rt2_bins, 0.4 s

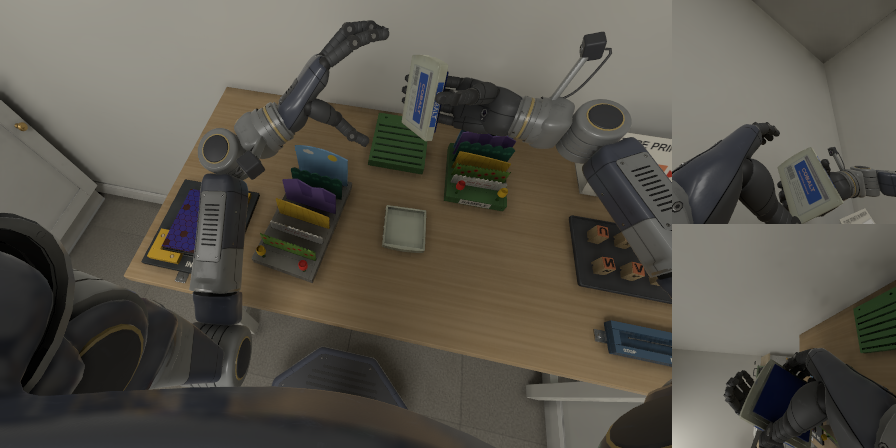R 519 -35 323, -34 91 23, 80 41 -45, 88, tips 15 -8 124, 21 95 125, 4 96 125, -13 96 121, -28 91 108. L 483 39 337, 29 -94 -18, -51 1 -86, 96, tips 15 25 115, 21 -118 117, 4 -119 118, -12 -119 114, -28 -114 95. Base. Head 12 62. Camera 96 13 657, 46 10 -88, 21 -98 0

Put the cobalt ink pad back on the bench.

0 125 101 111 105 82 160 60 128 128 128 128 128 128 128 128 128 128 128 128 128 128 128 133 123 121 150 133 138 0 129 129 127 128 128 128 128 128 129 128 128 128 128 128 128 128 128 128 128 128
